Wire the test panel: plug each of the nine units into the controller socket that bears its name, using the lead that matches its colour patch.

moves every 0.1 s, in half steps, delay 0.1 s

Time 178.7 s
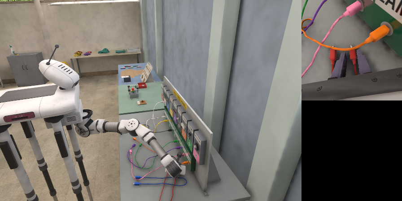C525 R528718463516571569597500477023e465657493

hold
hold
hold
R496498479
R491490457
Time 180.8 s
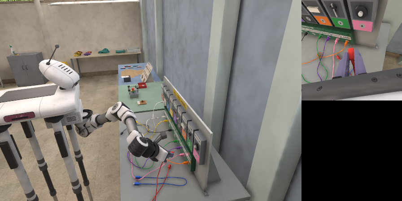C525 R515652426564561546558500419013e449622483

R491388473505542488500e508488537
R489386474506542486500e506490533
R488384477505540484500e506492529
R489384479504538482500e504492525
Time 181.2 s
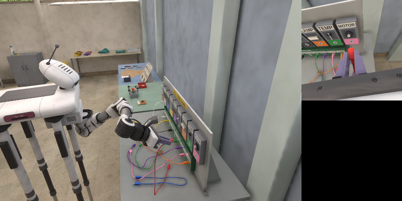C525 R513629420580553526531500405013e449618490

R490384480503536480500e502492521
R491384482502534478500e501492520
R487382484501532477500e500492518
R488382486501530477500e498492514
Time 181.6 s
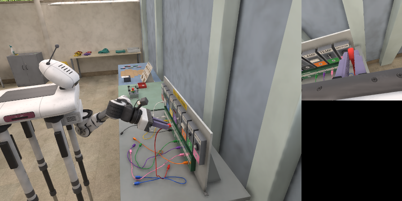C525 R510605416591541506506500400013e449617495

R489382488500528473500e499494512
R490380489497528472500e498494510
R488380490497526472500e498496510
R487380493495526473500e497494504
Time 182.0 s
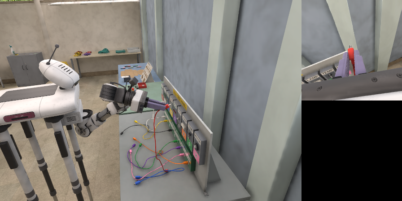C525 R508580413596524486486500401013e449615497

R486382491492526472500e498496501
R489386492492524472500e496498497
R492408493493518479500e496498493
R493434495494514485500e497498495
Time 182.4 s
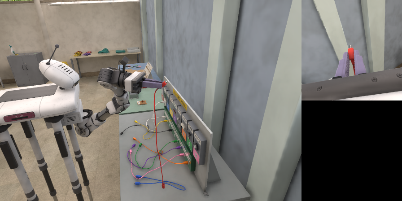C525 R506559412595508471471500404013e448614497

R495468496
R499490498498502496500
hold
hold
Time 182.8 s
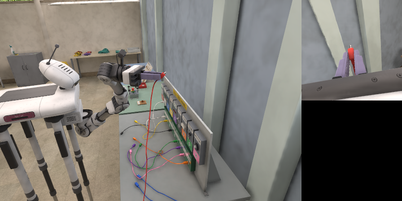C525 R504550412594500465465500406013e448614496

hold
hold
hold
hold
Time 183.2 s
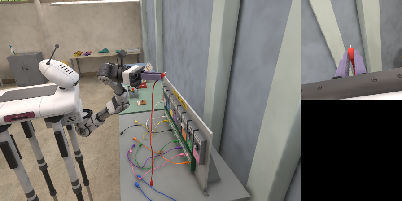C525 R505550412594500465465500406013e448614496

hold
hold
hold
hold
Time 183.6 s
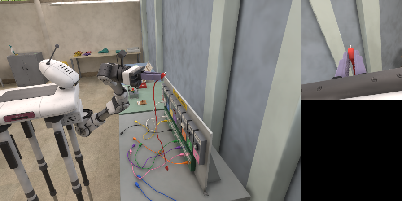C525 R505550411594500465465500406013e448614496

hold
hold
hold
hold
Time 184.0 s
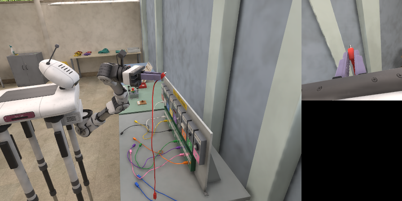C525 R505550411594500465465500406013e448614496

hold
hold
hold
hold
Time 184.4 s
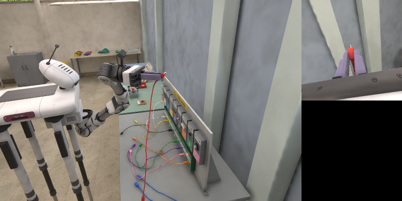C525 R505550411594500465465500406013e448614496

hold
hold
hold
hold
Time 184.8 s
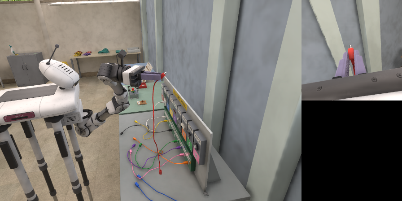C525 R505550411594500465465500406013e448614496

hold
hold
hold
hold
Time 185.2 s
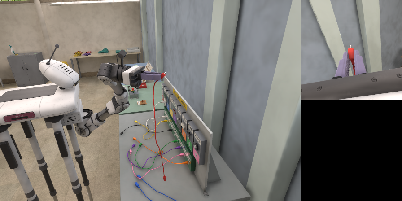C525 R505550411594500465465500406013e448614496

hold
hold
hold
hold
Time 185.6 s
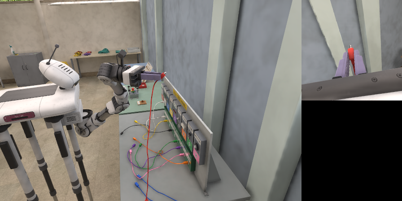C525 R505550411594500465465500406013e448614496

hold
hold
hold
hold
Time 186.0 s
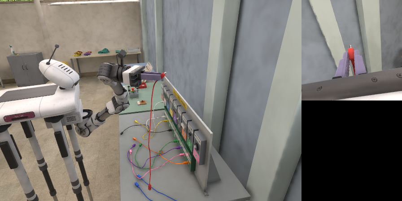C525 R505550411594500465465500406013e448614496

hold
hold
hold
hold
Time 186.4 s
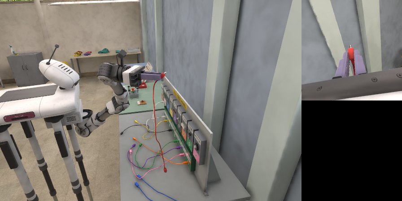C525 R505550411594500465465500406013e448614496

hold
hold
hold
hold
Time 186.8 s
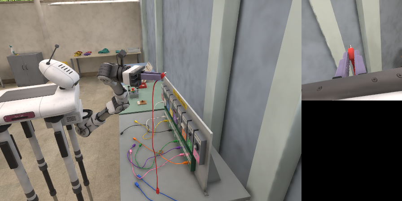C525 R505550411594500465465500406013e448614496

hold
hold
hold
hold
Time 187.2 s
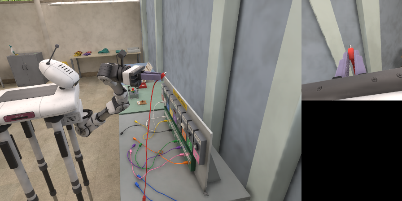C525 R505550411594500465465500406013e448614496

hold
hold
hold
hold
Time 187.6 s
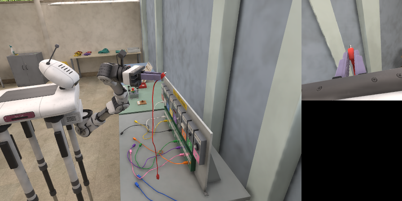C525 R505550411594500465465500406013e448614496

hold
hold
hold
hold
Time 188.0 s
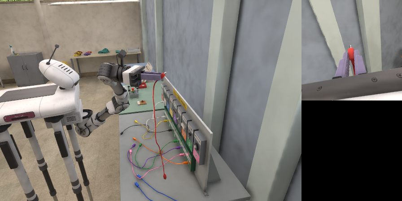C525 R505550411594500465465500406013e448614496

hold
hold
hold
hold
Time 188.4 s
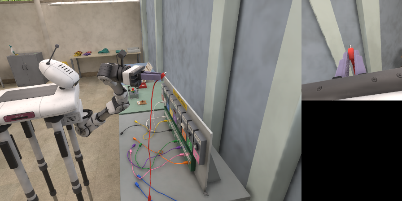C525 R505550411594500465465500406013e448614496

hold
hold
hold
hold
